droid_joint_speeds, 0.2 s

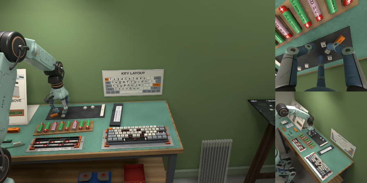R joints -4 25 96 -2 49 -43, 492 32 52, -1 -1 -100, 66 75 -2, 36, tips 0 -26 147, 23 13 147, -23 13 147. Torso joints 180. Base. Camera -372 -505 716, 86 11 -50, 14 -99 1

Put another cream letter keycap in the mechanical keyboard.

[-0.05, 0.14, 0.01, -0.01, -0.15, 0.07, 0.74, 0.000, 0.000, 0.000, 0.000, 0.000, 0.000, 0.000, 0.000, 0.000, 0.000, 0.000, 0.000, 0.00]
